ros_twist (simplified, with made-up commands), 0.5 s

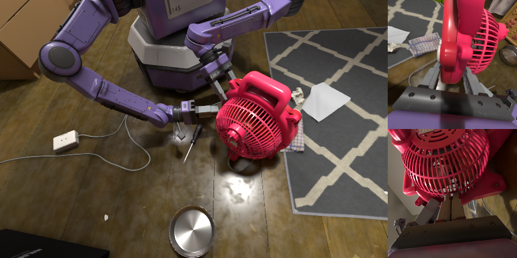R 465 -111 147, 46 89 0, -1 0 -100, 7. L 459 -46 202, 73 13 -67, 18 -98 1, 55. Camera 807 -334 720, -48 18 -86, 50 86 -10

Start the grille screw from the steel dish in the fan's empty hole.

right_twist: {linear: {x: -0.003, y: 0.012, z: 0.001}, angular: {x: 0.00, y: 0.00, z: 0.00}}
right_gripper: {position: 0.000}
left_twist: {linear: {x: 0.000, y: 0.000, z: 0.000}, angular: {x: 0.00, y: 0.00, z: 0.00}}
left_gripper: {position: 0.016}
